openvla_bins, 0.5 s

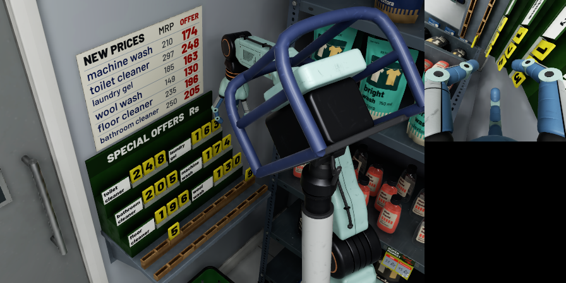R 64 -76 1403, -3 78 63, -72 -46 53, 59, tips 0 -38 146, 33 19 147, -32 19 147. Base. Camera 1954, 0 -78 -63

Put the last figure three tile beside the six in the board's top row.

174 170 61 128 130 126 106 128 128 128 128 128 128 128 128 128 128 128 128
